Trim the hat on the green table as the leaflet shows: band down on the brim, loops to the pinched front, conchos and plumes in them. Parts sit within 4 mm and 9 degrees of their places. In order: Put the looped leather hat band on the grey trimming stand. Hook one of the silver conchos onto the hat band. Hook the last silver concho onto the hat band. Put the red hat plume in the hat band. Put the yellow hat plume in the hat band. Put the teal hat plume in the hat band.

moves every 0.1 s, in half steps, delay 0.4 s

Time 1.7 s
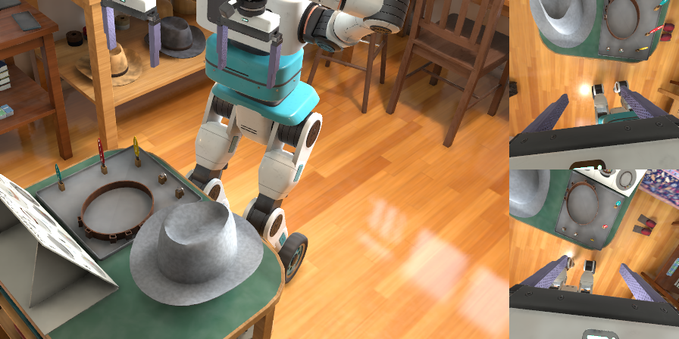C542 R441708583500600500414500551128e407653649 L513705562500600500414500551128e586650551

hold
B501500495
B505500484
B509500469
R496502500 B514499454
L496500500 B517499442
R498500502 B519499435
B520499432
B520499433
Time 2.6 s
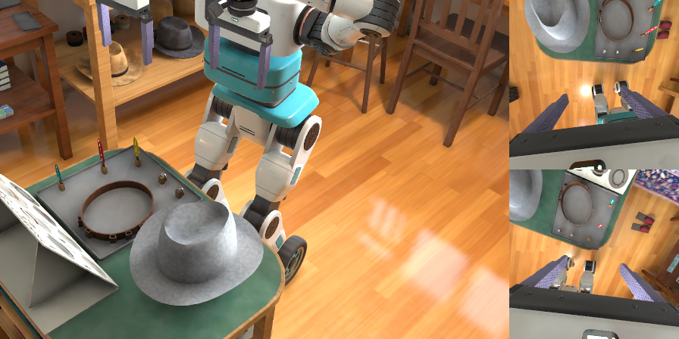C542 R433708588500600500419500559128e405653657 L502705560500600500419500559128e575650543

B518499437
B515499446
B512499458
B508500472
B504500487
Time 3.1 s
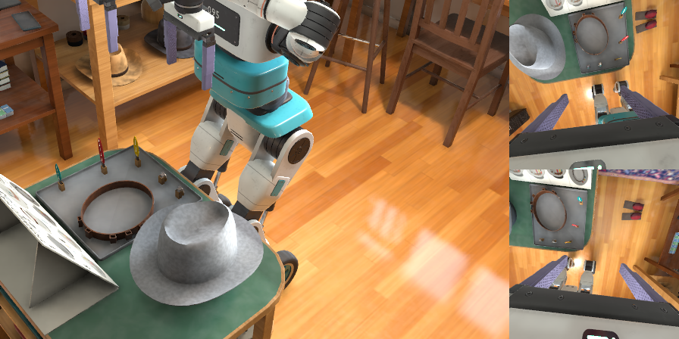C542 R412708605500600500437500577128e403653679 L472705560500600500437500577128e538650526

R502500498 L504500498
hold
hold
hold
L495496487
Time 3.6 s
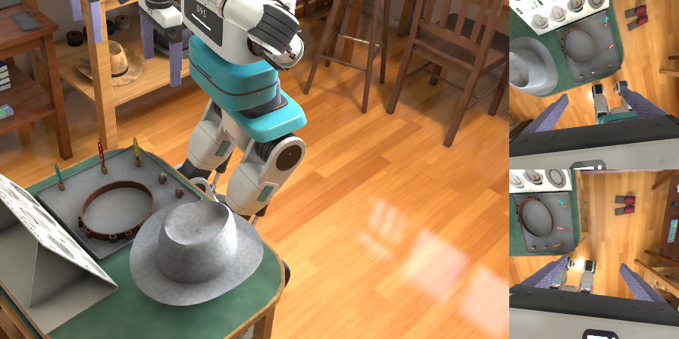C542 R406708612500600500444500583128e404653686 L462705562500600500444500583128e524650522

L489496471500504500500
L481518450500516500500
L472544435500530500473
L471560429500546500500
L473564429500556500460e496544476
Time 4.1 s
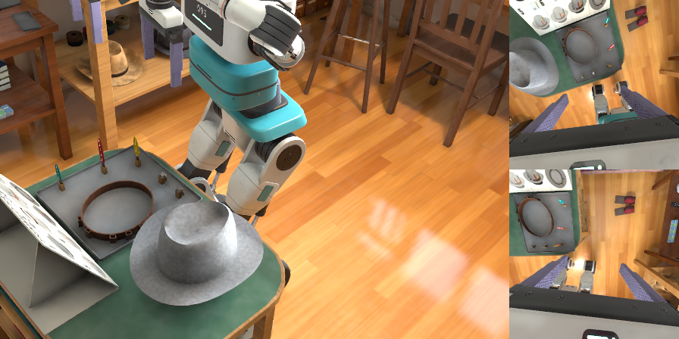C542 R406708612500600500444500583128e404653686 L461704559500600500445500584128e524651521

L474566433498562500460
L474568435498564502460
L472572437500564502467
L474572437500564502473
L476572439498564502500e491536489
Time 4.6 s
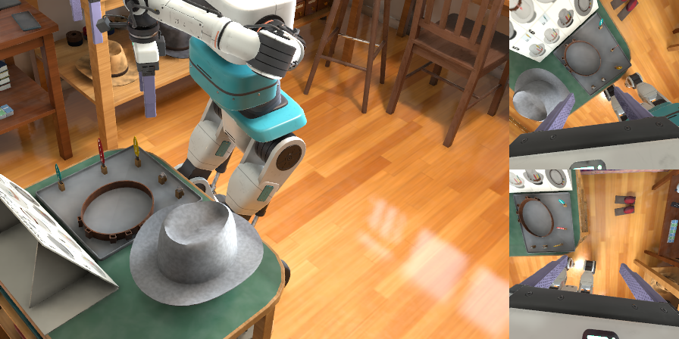C542 R406708612500600500444500583128e404653686 L454719540501600501487500599078e523663514

L476572439498564502500e489532493
L475574441498564502500e487536493
L475576443500564502500e484536495
L475576443500564502500
L477578446498564502500
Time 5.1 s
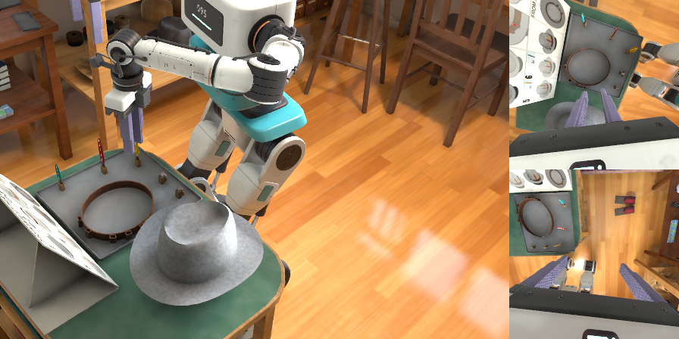C542 R406708612500600500444500583128e404653686 L447740523501600501547499588031e520675511

L477580448498562502500
L479582450498560502500
L480584456500550502500
L483582462500534502500e475536506
L488566477498518502500
